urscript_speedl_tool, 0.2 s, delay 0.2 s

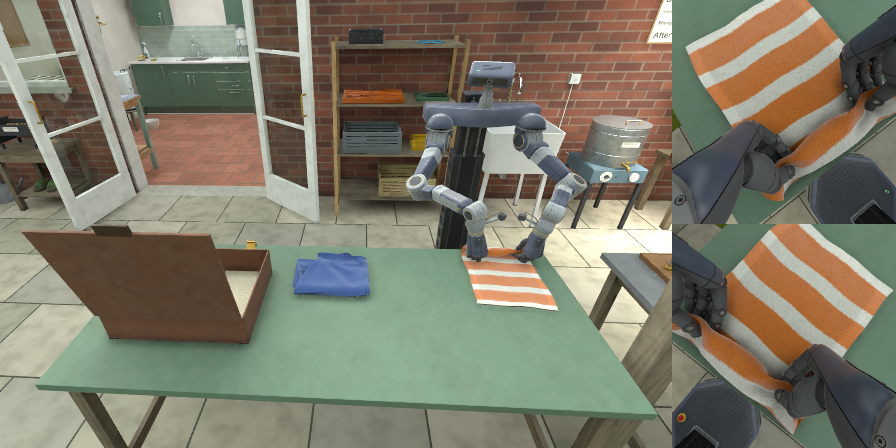R 586 918 1259, 19 75 63, 11 62 -77, 1, tips 15 40 123, 16 56 126, 4 54 124, -13 50 122, -28 52 109. L 747 918 1251, -12 75 65, 20 -62 76, 3, tips 17 -38 124, 23 -56 126, 4 -57 125, -13 -50 122, -28 -53 109. Base. Camera 1744, -1 52 85, 100 2 0

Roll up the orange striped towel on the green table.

speedl(in_tool([-0.001, -0.024, 0.017, 0.01, 0.01, -0.01]), a=5) # right
rq_move(255) # right
set_thumb([0.000, 0.000, 0.000]) # right
set_index([0.000, 0.000, 0.000]) # right
set_middle([0.000, 0.000, 0.000]) # right
set_ring([0.000, 0.000, 0.000]) # right
set_little([0.000, 0.000, 0.000]) # right
speedl(in_tool([-0.002, 0.023, 0.024, 0.00, 0.00, 0.00]), a=5) # left
rq_move(255) # left
set_thumb([0.001, -0.005, -0.002]) # left
set_index([0.000, 0.000, 0.000]) # left
set_middle([0.000, 0.000, 0.000]) # left
set_ring([0.000, 0.000, 0.000]) # left
set_little([0.000, 0.000, 0.000]) # left
set_base([0.000, 0.000, 0.00])
